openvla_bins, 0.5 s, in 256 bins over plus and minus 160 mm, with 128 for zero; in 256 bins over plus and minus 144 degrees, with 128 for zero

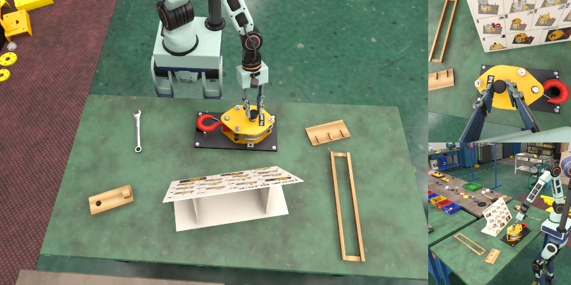R 149 -122 1094, 13 73 68, -96 27 -11, 33. Base. Camera 1096, -2 -44 -90

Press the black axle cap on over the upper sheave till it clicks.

128 131 134 128 128 128 47 128 128 128
